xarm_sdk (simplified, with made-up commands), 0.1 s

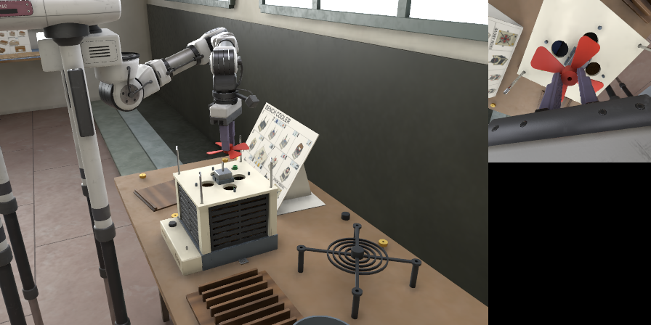R 467 -277 304, 1 0 -100, -71 -70 -1, 25. Base. Camera 53 -1306 725, 38 84 -40, 91 -42 -2
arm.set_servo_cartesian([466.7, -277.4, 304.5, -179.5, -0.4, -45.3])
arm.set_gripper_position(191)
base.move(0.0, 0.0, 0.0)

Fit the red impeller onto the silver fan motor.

arm.set_servo_cartesian([449.3, -278.6, 297.1, -179.8, -0.2, -45.2])
arm.set_gripper_position(111)
base.move(-0.1, 0.0, 0.0)
